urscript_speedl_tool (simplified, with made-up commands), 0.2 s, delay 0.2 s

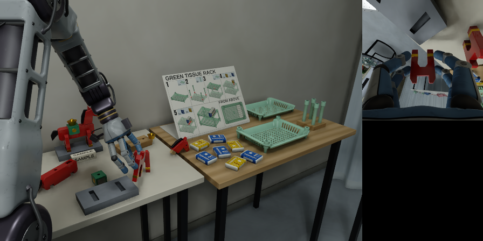R -150 454 756, 45 86 -25, 17 19 97, 46, tips 18 -31 147, 18 31 147, -18 33 147, -18 -34 147. Camera 554, 0 38 93, 100 0 0

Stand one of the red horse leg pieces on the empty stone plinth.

speedl(in_tool([0.030, -0.052, -0.017, 0.48, 0.39, 1.35]), a=5)
rq_move(162)
set_thumb([0.000, 0.000, 0.000])
set_index([0.000, 0.000, 0.000])
set_middle([0.000, -0.006, -0.002])
set_ring([0.000, 0.005, -0.002])
